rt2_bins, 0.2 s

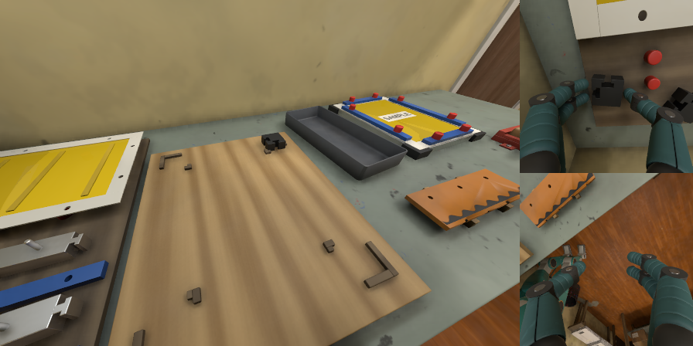R 333 -432 200, 0 0 -100, 1 -100 0, 59, tips 0 -39 146, 12 38 147, -12 38 147. L 317 705 32, 4 1 -100, -93 -37 -4, 50, tips 0 34 145, 12 -33 147, -12 -33 147. Base. Head 12 41. Camera 190 17 247, 74 15 -66, 20 -98 0

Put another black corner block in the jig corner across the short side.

0 128 128 128 128 128 128 133 128 128 128 128 128 128 128 128 128 128 128 127 128 128 128 169 128 128 128 128 129 128 128 129 128 128 128 128 128 128
